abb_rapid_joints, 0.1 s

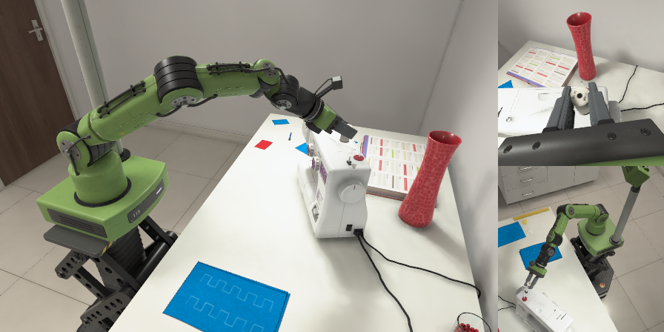R joints -1 54 55 71 27 3 145, 632 300 373, 70 45 -55, 54 -84 0, 24. Torso joints 259. Camera 656 -521 788, -29 77 -56, 94 35 0
MoveAbsJ [-0.6,54.2,55.0,70.7,26.6,2.8,144.7], vmax, fine, tool0;
g_MoveTo 24.2;
Set_torso [258.6];

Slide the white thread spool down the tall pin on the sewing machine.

MoveAbsJ [-7.9,59.8,51.4,53.7,26.7,9.7,140.2], vmax, fine, tool0;
g_MoveTo 14.4;
